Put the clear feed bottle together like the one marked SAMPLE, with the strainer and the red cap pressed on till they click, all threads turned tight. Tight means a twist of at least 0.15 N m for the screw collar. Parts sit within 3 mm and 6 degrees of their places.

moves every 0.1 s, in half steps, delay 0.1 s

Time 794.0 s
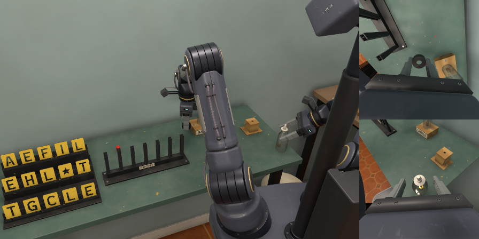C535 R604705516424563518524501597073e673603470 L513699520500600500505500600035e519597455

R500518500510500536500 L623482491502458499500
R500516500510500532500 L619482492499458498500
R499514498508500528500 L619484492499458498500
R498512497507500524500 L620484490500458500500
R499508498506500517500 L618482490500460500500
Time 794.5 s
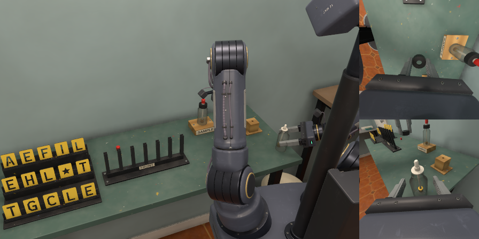C535 R604710516409534523524500597073e688622480 L546694519500600500466500594035e536594453

R501506497504500514500 L616482491502460499500
R501504497502500511500 L614482492502458499500
R498504497502500508500 L620482493499458498500
R498502497502500503464 L619482492499460498500
L618484490500458500500e583522490
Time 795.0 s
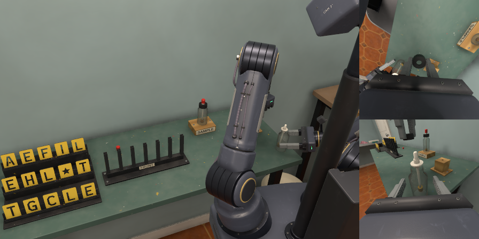C535 R604712516405521524524500597073e693632483 L579689517500600500433500574035e555595451

L602488490500462500500e592528482
L586494492502470499500e590532479
L562498495502480499500e570528481
L533500496502488499500e547520488
L513502499e526512493
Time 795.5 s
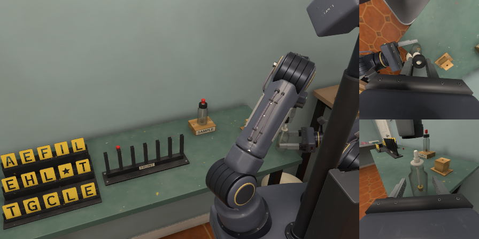C535 R604712516405521524524500597064e693632483 L605687515499600500414499550035e577602447

hold
hold
L498498497
R499498498500500500495
hold
hold
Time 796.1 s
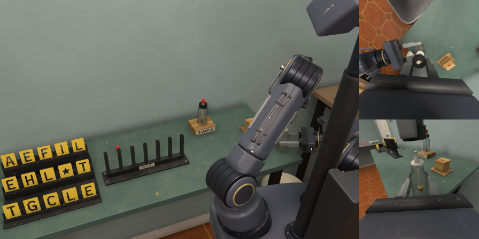C535 R604712516405521524524500597042e693632483 L607688515500600500412500548035e580604446

hold
hold
R496500498 L496500498
L493500497500498500500
R496498498
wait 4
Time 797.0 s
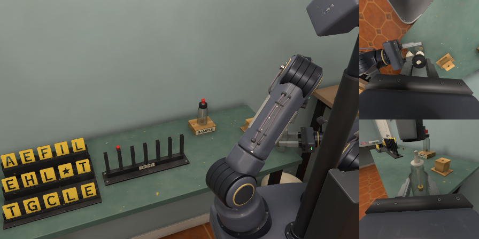C535 R604712516405521524524500597042e693632483 L607688515500600500412500548035e580603446

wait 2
L498504497
L495512496e513508499
L495522496e523514495
L495528496e528518497
L495534496e528520500
L496534498e521518504
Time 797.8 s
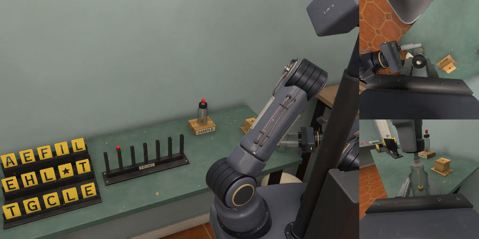C535 R604712516405521524524500597042e693632483 L606692515500600500412500548035e584606445

L496528498e513514506
L498520497
L498516497
L498516497
hold
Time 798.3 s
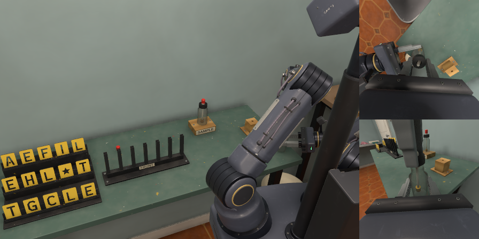C535 R604712516405521524524500597042e693632483 L606698515500600501412500548035e587608445

L498510497
hold
hold
L500506496
R499498498500500500500 L501496495
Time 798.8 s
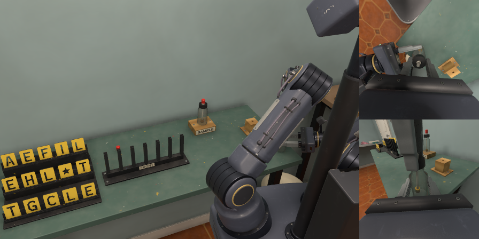C535 R603712516405521524524500597042e693632483 L606699515500600500412500548035e587609445

L502498496
L501500497
L496502498
L496504498
L496506498
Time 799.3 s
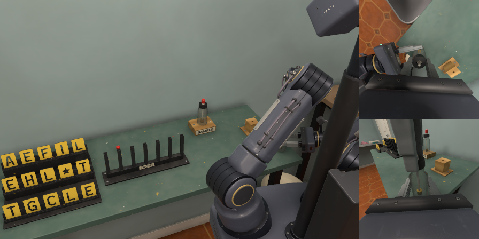C535 R603712516405521524524500597042e693632483 L607699515500600500412500548035e588609445

hold
hold
L497502499
hold
L497500499
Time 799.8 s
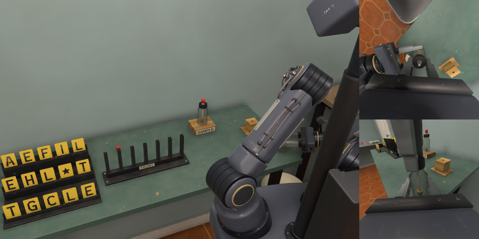C535 R604712516405521524524500597042e693632483 L607699515500600500412500548035e588609445

L495500499
hold
L495500496
L496500493
hold
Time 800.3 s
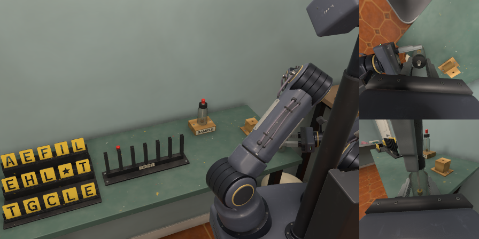C535 R603712516405521524524500597042e693632483 L606699515500600500412500548035e587609445

L500500496
L501500497
L502500499
L500500500
L497502499
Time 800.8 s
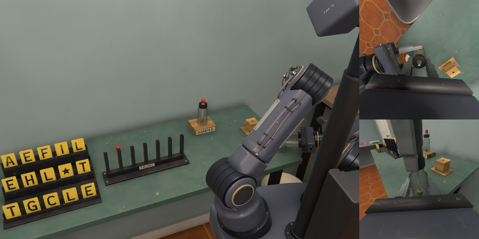C535 R604712516405521524524500597042e693632483 L607699515500600500412499548035e588609445

L496504498
hold
hold
L497502499
L498502501
L499500503
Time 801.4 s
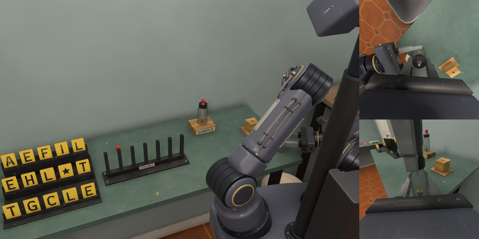C535 R604712516405521524524500597042e693632483 L607699515500600500412500548035e588609445

L498500501
L498500497
L497502495
hold
hold
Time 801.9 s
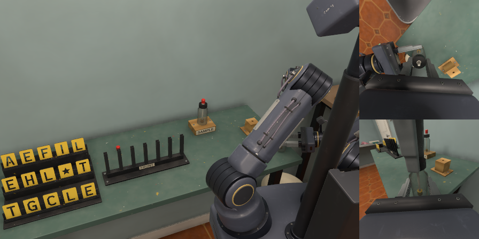C535 R603712516405521524524500597042e693632483 L607700515500600500412500548035e588609446

hold
L498500497500546500500
L498502497500590500500
L498502497500604500500
L498502497500606500500
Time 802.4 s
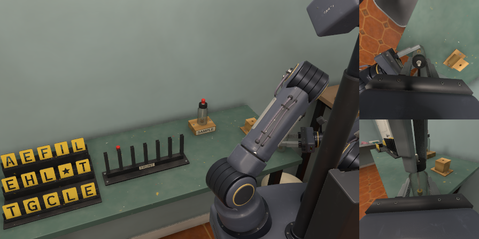C535 R603712516405521524524500597042e693632483 L607700515500600500433500574035e585608447

L498502497498606501500
L496502498498606501500
L496502498500608500500
L496502498500608500500
L498502497500608500500
